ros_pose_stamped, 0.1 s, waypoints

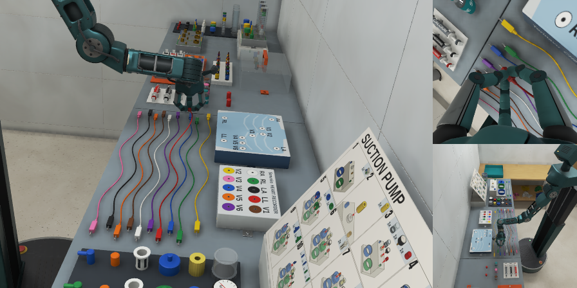R 518 91 73, 12 40 -91, -11 -90 -41, 2, tips 0 -1 149, 11 6 152, -11 7 151. Base. Camera 242 -1289 705, 23 85 -48, 97 -22 9
pose: {position: {x: 0.5185, y: 0.0909, z: 0.0730}, orientation: {x: -0.975, y: 0.068, z: -0.049, w: 0.207}}
gripper: {position: 0.0017}
thumb: {thumb_x: 0.0000, thumb_y: -0.0012, thumb_z: 0.1486}
index: {index_x: 0.0113, index_y: 0.0065, index_z: 0.1516}
middle: {middle_x: -0.0115, middle_y: 0.0066, middle_z: 0.1515}
base: {forward: 0.0000, left: 0.0000, turn_left: 0.000}

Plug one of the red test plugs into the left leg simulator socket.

pose: {position: {x: 0.5300, y: 0.0593, z: 0.0882}, orientation: {x: -0.993, y: 0.014, z: -0.057, w: 0.100}}
gripper: {position: 0.0095}
thumb: {thumb_x: 0.0000, thumb_y: 0.0089, thumb_z: 0.1415}
index: {index_x: -0.0138, index_y: -0.0075, index_z: 0.1336}
middle: {middle_x: 0.0136, middle_y: -0.0074, middle_z: 0.1335}
